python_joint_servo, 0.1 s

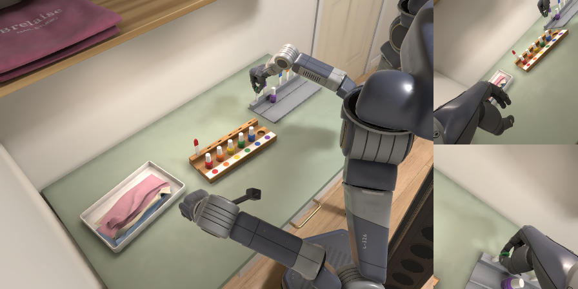R joints 35 23 -34 86 -2 -65 23, 575 -297 93, 9 -3 -100, 93 -34 9, 0, tips 15 38 124, 17 52 125, 6 44 67, -9 40 59, -21 39 54. L joints 106 40 -82 108 69 -76 -39, 394 349 158, 8 -4 -100, -86 50 -9, 21, tips 15 -28 124, 23 -65 125, 6 -65 125, -10 -40 66, -21 -39 59. Torso joints 615. Base. Camera 64 702 895, 43 -57 -70, -84 -53 -8
right.servo_j([0.604, 0.403, -0.600, 1.502, -0.035, -1.139, 0.397])
right.gripper.move(0.000)
right.move_thumb(0.015, 0.038, 0.124)
right.move_index(0.017, 0.052, 0.125)
right.move_middle(0.006, 0.044, 0.067)
right.move_ring(-0.009, 0.040, 0.059)
right.move_little(-0.021, 0.039, 0.054)
left.servo_j([1.851, 0.698, -1.424, 1.882, 1.199, -1.324, -0.688])
left.gripper.move(0.021)
left.move_thumb(0.015, -0.028, 0.124)
left.move_index(0.023, -0.065, 0.125)
left.move_middle(0.006, -0.065, 0.125)
left.move_ring(-0.010, -0.040, 0.066)
left.move_little(-0.021, -0.039, 0.059)
torso.move(0.615)
base.move(0.000, 0.000, 0.000)

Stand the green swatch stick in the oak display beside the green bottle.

right.servo_j([0.601, 0.415, -0.596, 1.523, -0.027, -1.170, 0.392])
right.move_thumb(0.017, 0.058, 0.116)
right.move_index(0.020, 0.032, 0.116)
right.move_middle(0.006, 0.044, 0.064)
right.move_ring(-0.010, 0.041, 0.058)
right.move_little(-0.021, 0.039, 0.053)
left.gripper.move(0.022)
left.move_index(0.024, -0.066, 0.125)
